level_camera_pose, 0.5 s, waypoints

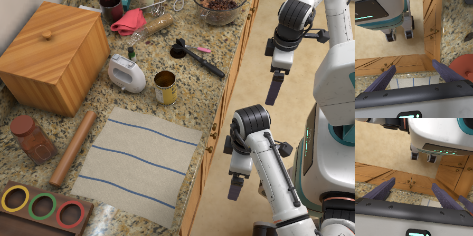R 251 829 633, 0 100 0, -25 0 -97, 128. L 127 868 368, 0 100 0, -25 0 -97, 128. Base. Camera 1946, -3 85 53, 100 4 0
R563707408500600500475500403128 L532717342500600500475500403128 B500500500

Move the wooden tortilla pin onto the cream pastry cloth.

B625491417
